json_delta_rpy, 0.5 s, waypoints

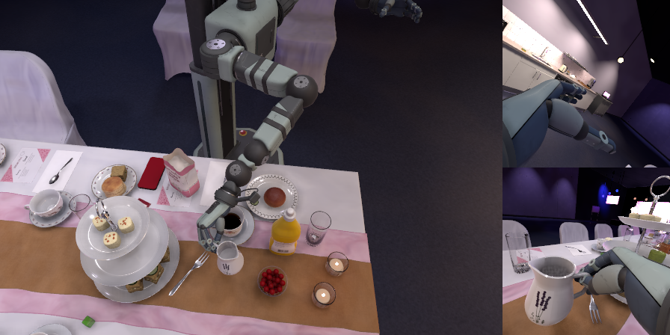R 359 -686 113, 47 -57 -68, -58 -78 25, 0, tips 12 43 101, 18 40 104, 6 43 104, -10 37 101. L 519 100 416, 27 -96 6, -94 -28 -18, 81, tips 13 10 103, 18 -89 104, 3 -89 105, -11 -90 102. Camera 586 -920 867, -29 53 -80, 87 49 1

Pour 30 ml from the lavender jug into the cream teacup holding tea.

{"right": {"position": {"x": -23.8, "y": 21.0, "z": 50.0}, "rotation": {"roll": -0.7, "pitch": 12.1, "yaw": -1.7}, "thumb": {"thumb_x": 5.0, "thumb_y": 27.0, "thumb_z": -18.9}, "index": {"index_x": -2.6, "index_y": -15.3, "index_z": -8.9}, "middle": {"middle_x": -2.0, "middle_y": -9.5, "middle_z": -5.1}, "ring": {"ring_x": 1.2, "ring_y": -3.0, "ring_z": -2.3}}, "left": {"position": {"x": -0.1, "y": 0.5, "z": 0.0}}}
